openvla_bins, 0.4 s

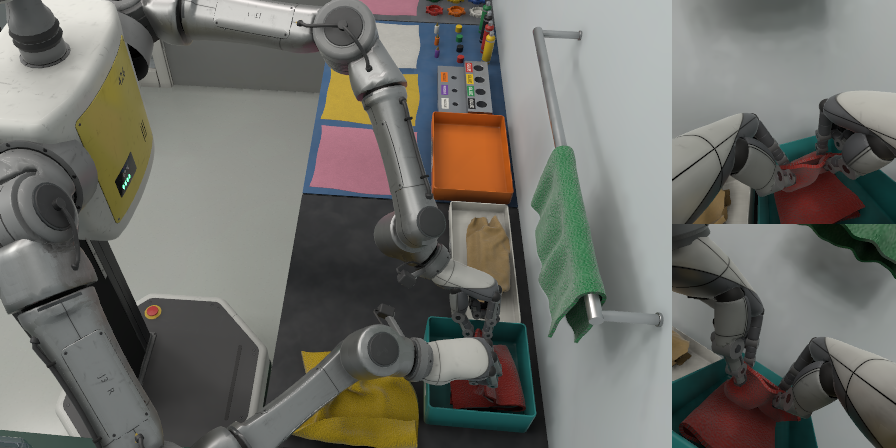R 249 247 1032, 50 49 72, 87 -29 -40, 0, tips 17 40 135, 18 56 136, 7 49 68, -11 47 60. L 252 196 1074, 19 92 35, -97 13 21, 0, tips 16 -39 135, 18 -56 136, 7 -49 68, -11 -47 60. Base. Camera 1036, 0 -64 -77

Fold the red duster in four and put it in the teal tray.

118 134 137 128 128 126 0 128 128 129 128 128 128 128 128 128 128 128 128 118 135 137 127 129 127 0 128 128 128 128 128 128 128 128 128 128 128 128 128 128 128
